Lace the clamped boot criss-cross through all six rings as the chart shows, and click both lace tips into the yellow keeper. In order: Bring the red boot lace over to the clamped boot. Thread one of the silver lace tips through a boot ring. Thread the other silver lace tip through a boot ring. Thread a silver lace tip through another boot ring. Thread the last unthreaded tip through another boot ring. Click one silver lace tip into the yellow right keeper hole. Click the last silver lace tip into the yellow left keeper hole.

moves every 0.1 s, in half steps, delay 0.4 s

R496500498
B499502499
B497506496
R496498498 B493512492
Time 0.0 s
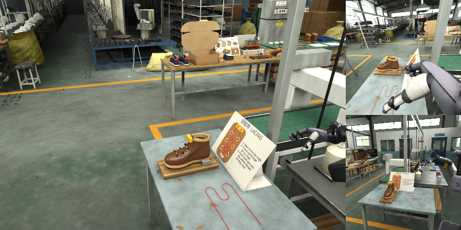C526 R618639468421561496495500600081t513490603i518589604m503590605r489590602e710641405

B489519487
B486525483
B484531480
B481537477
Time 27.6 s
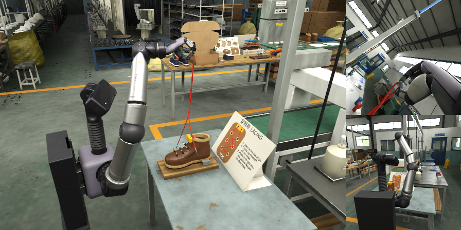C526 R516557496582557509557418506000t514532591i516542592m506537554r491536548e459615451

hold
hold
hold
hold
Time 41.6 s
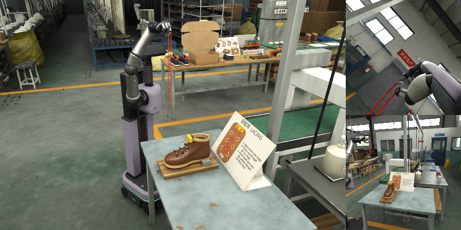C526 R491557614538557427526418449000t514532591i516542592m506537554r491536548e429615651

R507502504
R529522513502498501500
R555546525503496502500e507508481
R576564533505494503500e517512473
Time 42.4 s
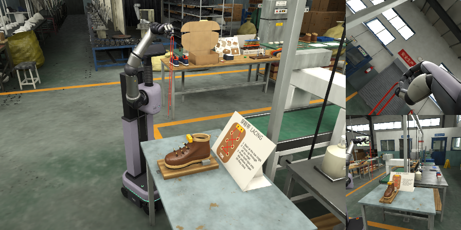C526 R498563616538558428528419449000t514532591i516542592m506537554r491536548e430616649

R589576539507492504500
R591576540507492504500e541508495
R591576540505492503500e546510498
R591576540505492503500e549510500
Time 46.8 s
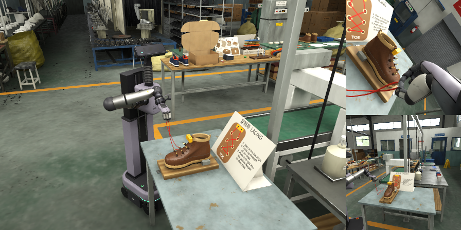C526 R485688599507599487542485411000t515532591i516542592m506537554r491536548e397663615

R458618476510508506500
R460614477505510503500
R459614479502510501500
R459612479500512500500
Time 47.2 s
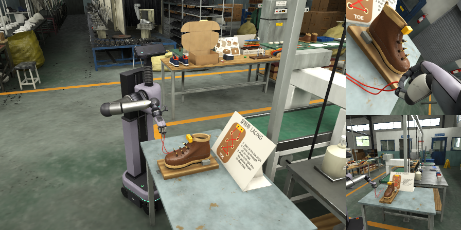C526 R477708594501600498540498408000t515532591i516542592m506537554r491536548e392672616

R460606480500510500500
R472578485500508500500
hold
hold
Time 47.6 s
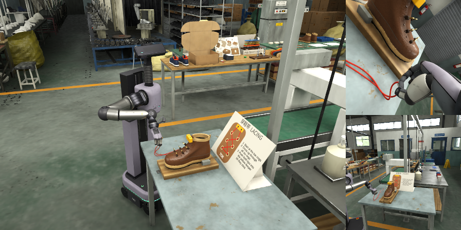C526 R471726591500600500534500406000t515532591i516542592m506537554r491536548e387679618

hold
R501500503
hold
hold
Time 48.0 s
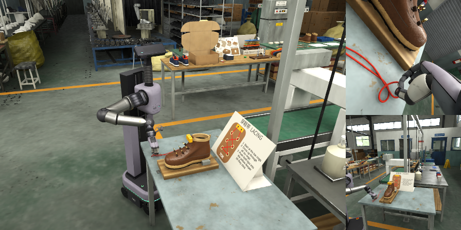C526 R467736589500600500531500405000t515532591i516542592m506537554r491536548e385682620

hold
hold
hold
Rt501503498i501497498r500500501
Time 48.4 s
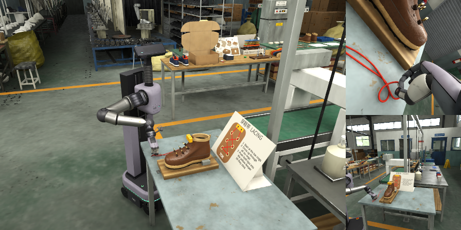C526 R467736589500600500531500405000t515532591i516542592m506537554r491536548e385682620

Rt500495501i499507500m500500502r500499503
Rt499487500i498518500m500499506r500498506
Rt499484500i497521500m500499507r500498506
Rm500500506
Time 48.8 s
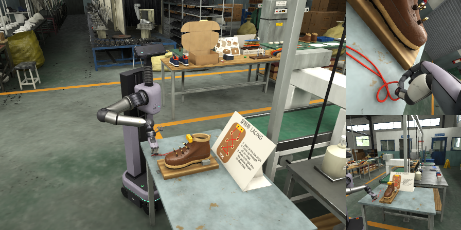C526 R467736589500600500531500405000t515532591i516542592m506537554r491536548e385682620

Rt499493499r500500502
Rr500500501
hold
R502496501
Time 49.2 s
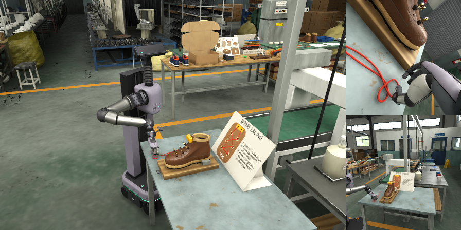C526 R467736589500600500531500405019t514518591i514561592m506536561r491534554e385682620

R502492501
R502486501
R502482501
R500466500
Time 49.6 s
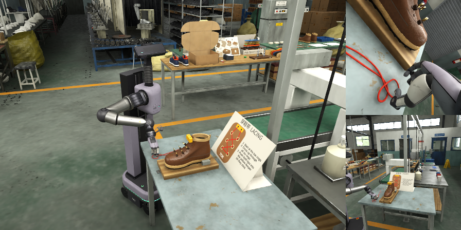C526 R467736589500600500531500405023t513515590i514563592m506537562r491534555e385682620

R500440500
R502414501
R501400503
R501412503
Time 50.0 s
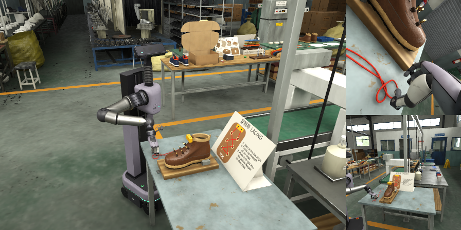C526 R467734589500600500531500405023t513515590i514563592m506537562r491534555e384682620

R501442503
hold
hold
hold
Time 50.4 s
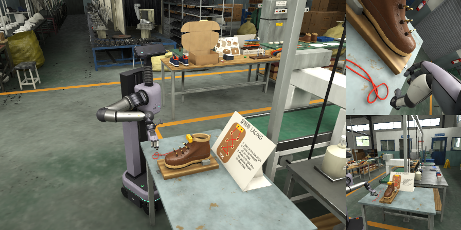C526 R467720589500600500531500405023t513515590i514563592m506537562r491534555e384680620

hold
hold
R544504525500476500500t501508500i501492500
R586510547500452500500t501507500i500497499
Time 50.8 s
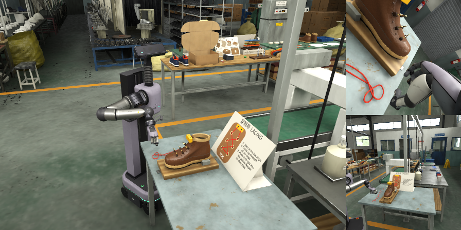C526 R467717589500600500531500405023t513515590i514563592m506537562r491534555e384680620

R620516565499432502500t501509498i502491497m500500498r500500498
R633518573500424500500t501503500i501495500m500499500r500500501e579448460
R638518576500422500500t500499500i500496501r500500501e591450460
R640518578501420498500t500499501i500497502m500500501r500500501
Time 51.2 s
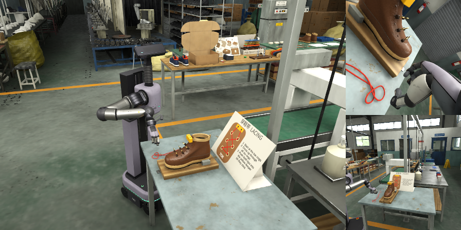C526 R472717591500600500540500409016t514520590i514559592m506537562r491534555e387677618

R640520578501420498500t500501501
R639520579501420498500t500503500
R639520579501420498500t501505498i501495497
R640518578501420498500t501512494i502488493m500500497r500500498e634482489
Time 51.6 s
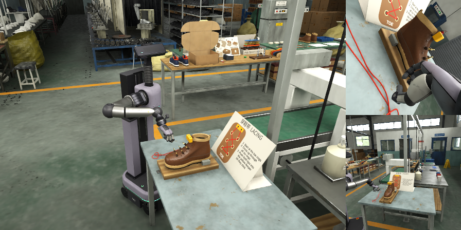C526 R493720602499600500574501433011t514522590i515554592m506536562r491534556e401669612

R642518579499420497500t500501499i500498499m499500500r501500500e637496495
R642518579499422497500t500498502i499505503m500500501r500500501e639510504
R642518579499422497500m500500502r500500501e641526512
R640518578501422498500i499505502e644544521
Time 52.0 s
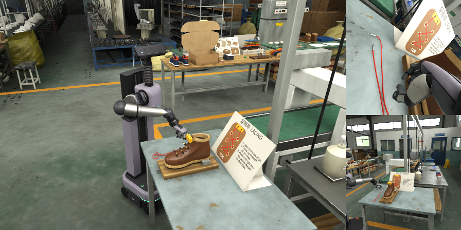C526 R515723614499600500595501470002t515528589i516548589m506537562r491534555e421663608

R633522573502424497500e637560529
R619530567502432497500e628568537
R583548549502452497500e591568531
R547560531
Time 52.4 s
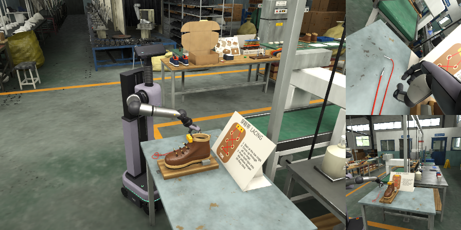C526 R537726626498600499599502513006t515526591i515553592m505537563r492534556e443665609

R519550514501488498500
R507530507
hold
hold
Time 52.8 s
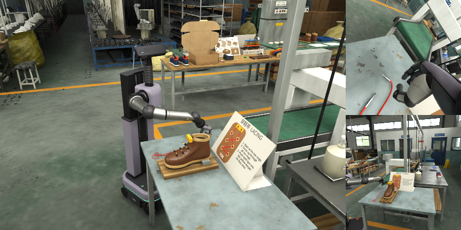C526 R552733634499600500591501541007t515526591i515553592m505537563r492534556e460675614

hold
hold
hold
hold
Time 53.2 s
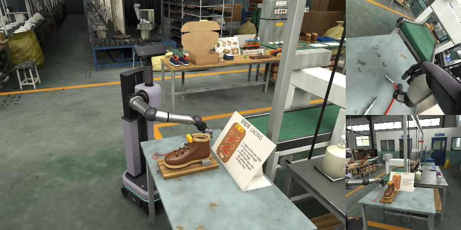C526 R553737635500600500590500543007t515526591i515553592m505537563r492534556e461678615

R497498501
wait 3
R498498503
hold
hold
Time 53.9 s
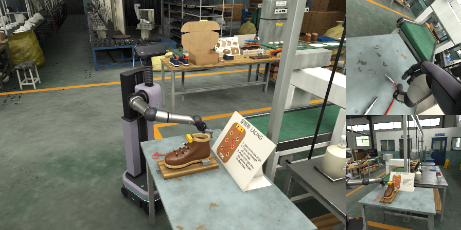C526 R553737634500600500590500543007t515526591i515553592m505537563r492534556e461678615

hold
R501512503498496499500
R502526504498490499500
R502532504500490500500
R502528504500492500500
R500522504
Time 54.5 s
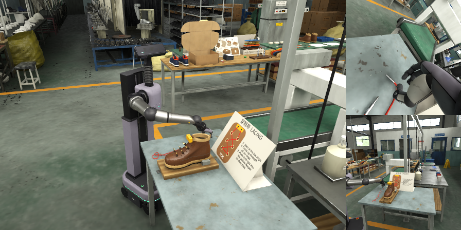C526 R553737635500600500590500544007t515526591i515553592m505537563r492534556e461678615

R499518502
R499512502
hold
hold
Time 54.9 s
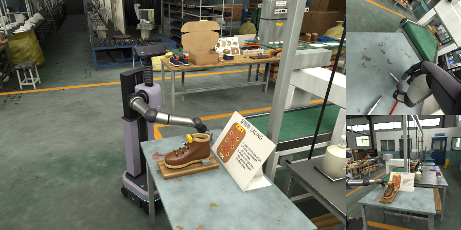C526 R553742635500600500588500548007t515526591i515553592m505537563r492534556e462681615

R502500504
R503498507
hold
Rt500501500
R501498503
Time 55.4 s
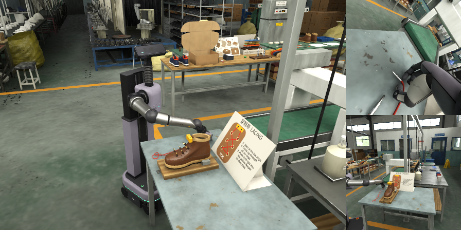C526 R553743635500600500588500548007t515526591i515553591m505537563r492534556e462682615

hold
hold
Rt500504500i501495501
Ri501495500
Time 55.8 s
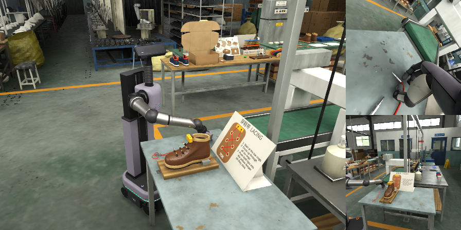C526 R554743635500600500588500548006t515526591i515553591m505537563r492534556e463682616

hold
Rt499503500i500495500
Ri500495500
Rt500503500
Rt500504500
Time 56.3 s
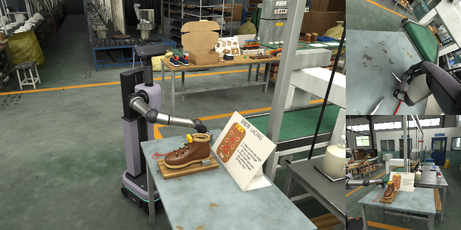C526 R554743635500600500588500548001t515529591i516549592m505537563r492534556e463682616

Rt500501499
Rt501502498i501497498m500500498r500500498
Rt501502498i501496498m500500497
Rr500500497
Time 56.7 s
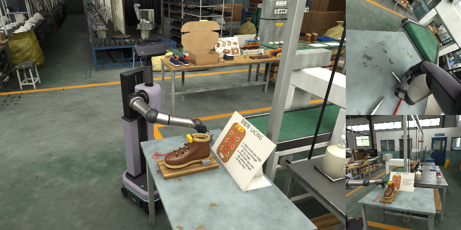C526 R554743635500600500588500548000t514531591i516545592m505537562r492534556e463682616

Rm500500497
Rr500500498
Rm500500498r500501498
hold
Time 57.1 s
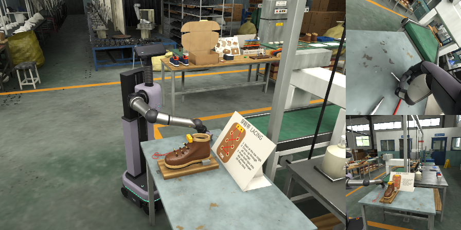C526 R554743635500600500588500548000t515532591i516544592m506537560r492534554e463682616

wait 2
R499490502
R499478502
R499458502
R497442501500504500500
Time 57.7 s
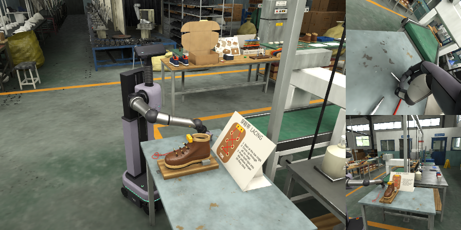C526 R554743635500600500588500548000t515532591i516544592m506537558r492535551e463682616

R484438495501520498500e475458487
R470440488503540499500e455442482
R452446482506560499500e440430479
R443450479507574497500e432418484
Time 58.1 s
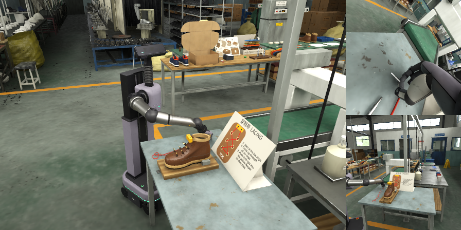C526 R554740635500600500588500548000t515532591i516544592m506537558r492535551e462679615

R438454475507580497500e433416491
R435456476507584497500e436422498
R435458476507584497500e439436500
R436458474508586495500e443450500
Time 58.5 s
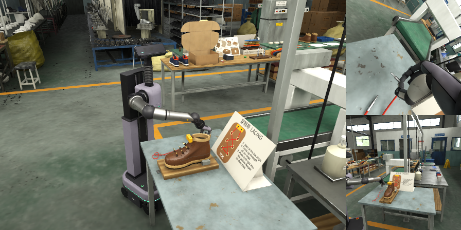C526 R549731633500600501596499527000t515532591i516544592m506537558r492535551e454668612

R436456474508586495500e448462501
R437456473507586497500
R436456474507586497500
R436458474507586497500
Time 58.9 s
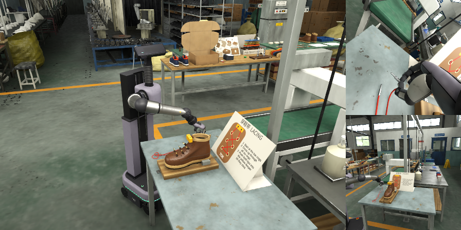C526 R538724629503600503598498483000t515532591i516544592m506537558r492535551e444658612

R435458472507586497500
R435460469506586499500e476476509
R432464462506580499500e471484505
R427466455504568500500e457492501
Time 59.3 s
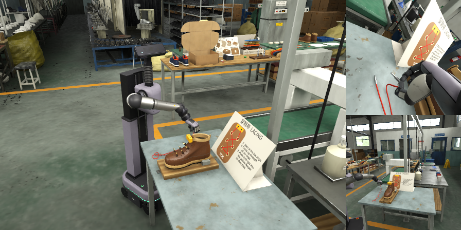C526 R528717624507600505580498440000t515532591i516544592m506537558r492535551e437652612

R415470436503548499500e425506496
R402476418e392524492
R396482402e372542494
R393486396e369558499
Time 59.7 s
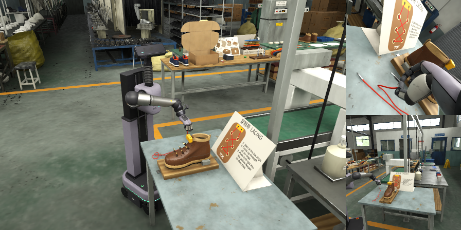C526 R518711619511599504546499411000t515532591i516543592m506537558r492535551e431649613

R393488391
R393488391
R397490389
R405492387500500504500
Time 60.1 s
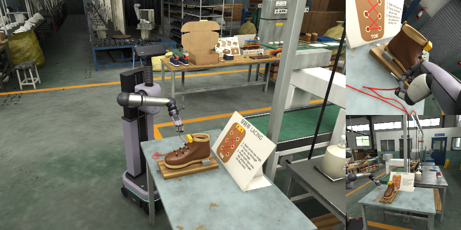C526 R503707605512599504531500405000t515532591i516543592m506537558r492535551e413655612

R435496389498504515500
R469498391494508529500
R505502390491512541500
R527504396489514548500e619436475
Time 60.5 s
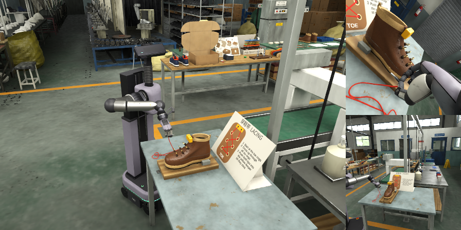C526 R486706587512599504531500405000t515532591i516543592m506537558r492535551e396666615

R528504425491512537500
R521500459
hold
hold
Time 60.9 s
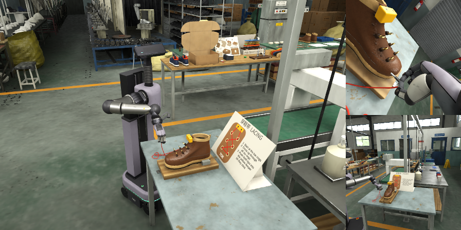C526 R480706569497600501527502404000t515532591i516543592m506537558r492535551e404660613

R502498501
hold
hold
R507504504499500502500
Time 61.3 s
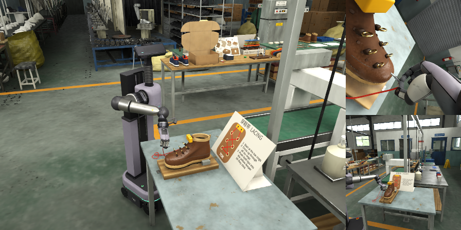C526 R482706562484599499522503403000t515532591i516543592m506537558r492535551e412657611

R511510505499502502500
R517514503498504503500
R520516503
R521516504496504502500
R518514504496504502500
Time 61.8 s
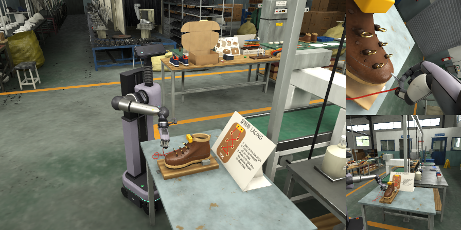C526 R483706562484599499522502403000t515532591i516543592m506537558r492535551e413657611

R514510504
R510506504499502502500
hold
hold
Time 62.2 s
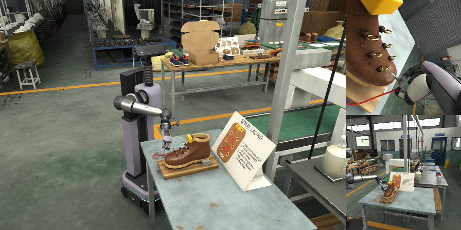C526 R486709562482598498520501402000t515532591i516543592m506537558r492535551e417656611

R501498503
hold
hold
R502496504499504506500
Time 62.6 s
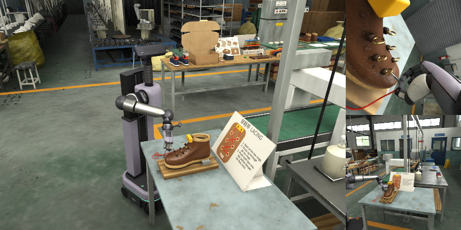C526 R487711562481598497519501402000t515532591i516543592m506537558r492535551e419656611

R507496504496508510500
R512500507497510508500
R515504507499508502500
R516506508501508494500
R517506506503508488500
R519506507505508484500
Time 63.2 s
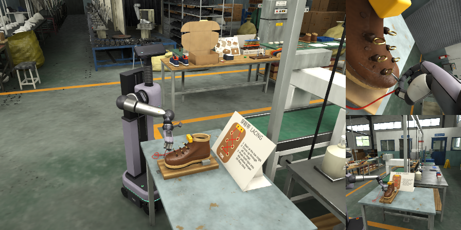C526 R487710562478598497517501401000t515532591i516543592m506537558r492535551e422655611

R518506509505508480500
R516508508506510475500
R514508508508512472500
R508506510509520475500
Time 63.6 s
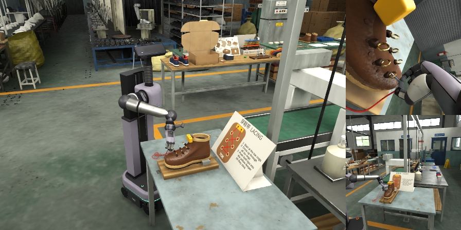C526 R490712563481598499512501401000t515532591i516543592m506537558r492535551e424655610

R505502510508528479500
R504500509506524487500
R503498507504516493500
hold
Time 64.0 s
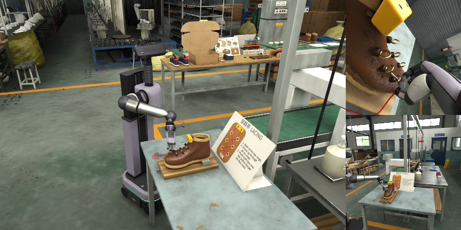C526 R493713564494600503507504400000t515532591i516543592m506537558r492535551e422657610

hold
hold
hold
Rt501501499i500500499m500500501r500500501
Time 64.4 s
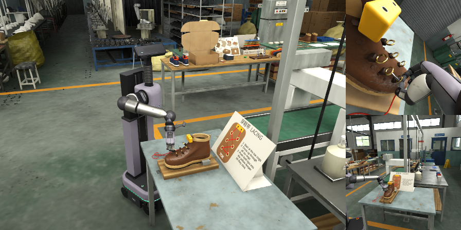C526 R494713565502600507495507400000t514532591i516543592m506537558r492535551e422657610

Rt500498500i499505500m500500503r500499503
Rt500496500i499507500m500500505r500499504
Ri499507500m500499503r500499504
Rt501496500m500500502r500500502
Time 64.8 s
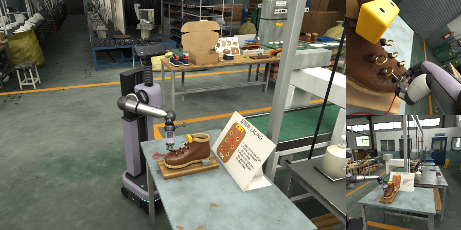C526 R494713565503600507494507400000t514532590i516544591m506537558r492535551e422657610

Rt501497500
Rt501498500
Rt501500500
R499488502t500501500
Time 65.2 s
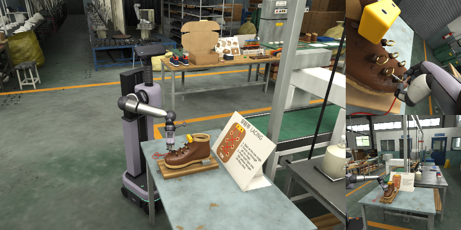C526 R494713566503600507494507400003t514528590i515551591m506536562r492533555e422657610

R500478500e497500501
R500468500e497498501
R500468500
R499474502
hold
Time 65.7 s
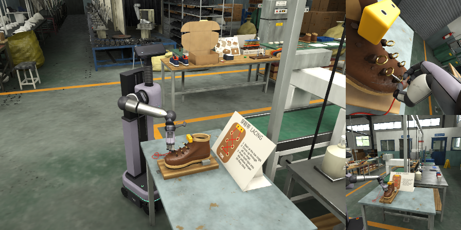C526 R494712565503600507495507400005t515527590i515552591m506537562r492534555e422656610

hold
hold
hold
R511496505481494507500
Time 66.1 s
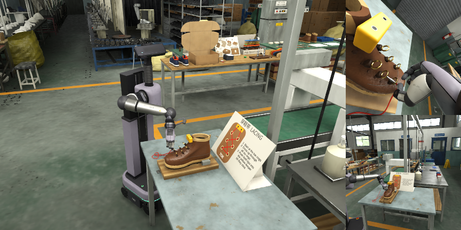C526 R494708565503600507494507400004t515527590i515552591m506537562r492534555e422656610

R523494509464488513500t500502499i500498499m500500499r500500499
R532494513449484518500t500499500i500500501m499500500r500500501
R534494514443482519500t500502499i500498499m500500499r500500499
R529504511452484517500m500500498r500500498
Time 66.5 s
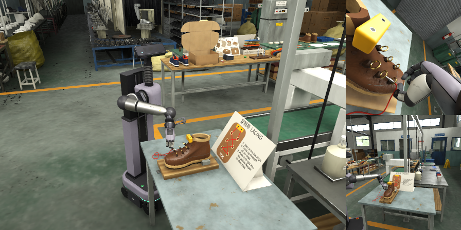C526 R494708565502600505495506400004t515527590i515552591m506537562r492534555e422656610

R524516508465488511500t500500501i500500501m500500501r500501500
R517526503480494506500i500501501r500500501
R512528503t500499501e519514495
R506526501496498502500
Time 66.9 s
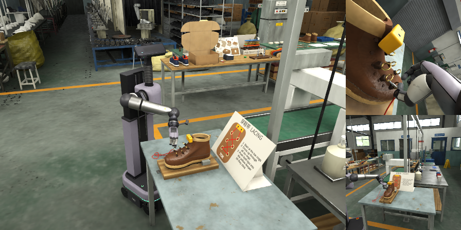C526 R498707566492597478505478403002t515529590i515550591m505537561r492534555e427652611

R503522499
R501514498
R500508500
hold
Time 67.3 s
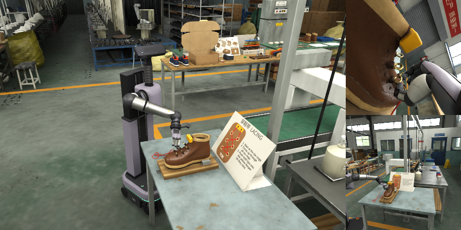C526 R500712566490595469508470405003t515528591i515551592m505536563r492534555e431654611

hold
hold
Rt500504500i500496500
Rt500505500i501495500
